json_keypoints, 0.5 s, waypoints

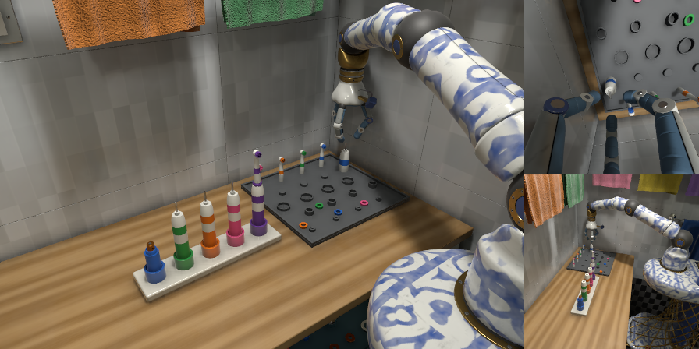R 641 -264 123, -1 0 -100, 66 75 -1, 39, tips 0 -28 146, 24 14 147, -24 14 146. Base. Camera -53 477 567, 72 -48 -50, -56 -83 -2
{"arm": {"points": [642.0, -264.6, 242.8, 621.0, -286.5, 122.9, 660.0, -241.8, 122.6], "thumb": [0.0, -27.5, 146.4], "index": [24.0, 14.0, 146.6], "middle": [-23.9, 14.0, 146.4]}, "base": [0.0, 0.0, 0.000]}

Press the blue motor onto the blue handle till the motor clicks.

{"arm": {"points": [642.9, -266.4, 234.8, 622.4, -289.0, 114.9, 661.7, -244.0, 114.6], "thumb": [0.0, -27.7, 146.0], "index": [24.0, 14.2, 146.7], "middle": [-23.5, 13.9, 145.6]}, "base": [-0.1, 0.0, 0.000]}
